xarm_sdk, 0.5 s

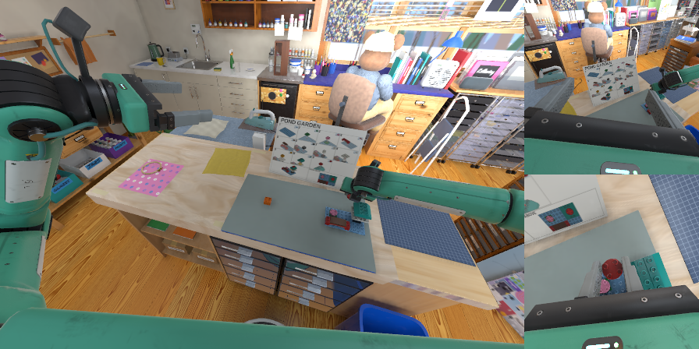R 615 -335 131, 46 -21 -86, -42 -91 -1, 31. L 484 170 552, 72 -65 -26, -69 -70 -17, 110. Base. Camera 137 4 696, 71 4 -70, 6 -100 0
right.set_servo_cartesian([614.9, -334.6, 130.8, -179.6, -30.5, -25.3])
right.set_gripper_position(236)
left.set_servo_cartesian([484.2, 169.7, 551.9, -146.8, -72.2, -76.4])
left.set_gripper_position(850)
base.move(0.0, 0.0, 0.0)

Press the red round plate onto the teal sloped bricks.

right.set_servo_cartesian([572.6, -378.6, 129.8, -179.7, -30.7, -29.1])
right.set_gripper_position(162)
left.set_servo_cartesian([484.1, 169.2, 551.9, -146.8, -72.1, -76.4])
